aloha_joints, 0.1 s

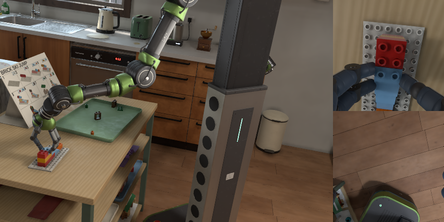R joints 67 4 89 40 -96 81, 307 -570 99, 4 -6 -100, -83 -56 0, 126, tips 0 -75 146, 12 74 147, -12 74 147. L joints 88 18 66 27 -57 133, 138 751 67, -3 -5 -100, 65 76 -6, 25, tips 0 20 144, 12 -22 147, -12 -22 147. Torso joints 771. Base. Camera -1173 1130 814, 75 -54 -38, -54 -83 12
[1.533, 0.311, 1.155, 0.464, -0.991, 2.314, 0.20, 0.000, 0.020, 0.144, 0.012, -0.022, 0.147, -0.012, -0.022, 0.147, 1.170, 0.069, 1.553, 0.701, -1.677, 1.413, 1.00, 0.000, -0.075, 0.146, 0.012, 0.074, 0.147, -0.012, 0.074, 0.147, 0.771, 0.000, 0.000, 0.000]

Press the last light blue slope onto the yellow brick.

[1.533, 0.310, 1.158, 0.463, -0.993, 2.316, 0.22, 0.000, 0.023, 0.145, 0.012, -0.024, 0.147, -0.012, -0.024, 0.147, 1.170, 0.069, 1.553, 0.701, -1.677, 1.412, 1.00, 0.000, -0.075, 0.146, 0.012, 0.074, 0.147, -0.012, 0.074, 0.147, 0.771, 0.000, 0.000, 0.000]
